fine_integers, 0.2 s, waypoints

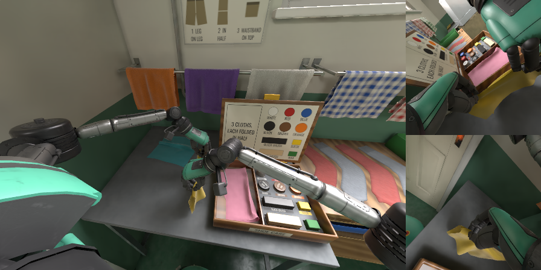R 321 190 145, 1 2 -100, -28 96 1, 0, tips 16 44 122, 21 58 126, 4 58 126, -13 54 123, -28 53 109. L 477 241 144, 0 -2 -100, -28 96 -2, 0, tips 17 -47 121, 21 -59 126, 4 -54 124, -13 -51 122, -27 -53 109. Base. Head 26 35. Camera 102 39 593, 70 35 -62, 44 -90 -2
32087,18990,14480,-4467,30985,261,0,1604,4378,12215,2134,5847,12586,424,5828,12603,-1271,5372,12251,-2772,5317,10936,47705,24072,14437,-4477,31088,-362,0,1704,-4669,12147,2146,-5866,12593,354,-5363,12369,-1254,-5089,12173,-2729,-5324,10947,0,0,0,4511,6189

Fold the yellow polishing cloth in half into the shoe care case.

32761,17874,14345,-4462,30994,249,0,1733,6133,11369,2019,4405,12040,487,5030,12250,-1295,5233,12199,-2764,5313,10937,48382,22958,14199,-4485,31068,-360,0,1783,-6136,11390,2005,-4259,11977,398,-5027,12194,-1254,-5082,12174,-2721,-5320,10948,0,-2,-1,4504,6187
